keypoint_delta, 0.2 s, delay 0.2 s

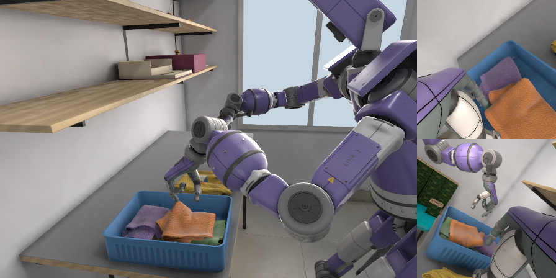R 33 359 962, -18 91 -36, -40 -41 -82, 27, tips 15 18 124, 15 77 126, 7 43 75, -10 40 66. L -78 397 669, 12 99 -3, 97 -12 -22, 29, tips 15 -17 124, 15 -77 126, 6 -43 74, -10 -40 66. Base. Camera 569, -1 32 95, 100 3 0

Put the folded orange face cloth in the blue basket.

R500500500502502504499498497t500500500i500500500m500500500r500500500 L466533492499500500508500498t500500500i500501500m500500500r500500500 B500500500
